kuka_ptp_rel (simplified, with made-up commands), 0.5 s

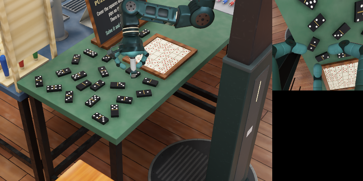R joints -42 -2 107 41 -103 98, 239 240 130, 0 0 -100, 71 -71 0, 46, tips 0 -31 137, 27 15 136, -27 16 136. Torso joints 835. Base. Camera -612 1298 1168, 47 -60 -64, -79 -62 0

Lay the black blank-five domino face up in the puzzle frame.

PTP_REL {A1 -13.30, A2 11.06, A3 -18.15, A4 -2.15, A5 15.37, A6 7.25}
GRIP(45.9)
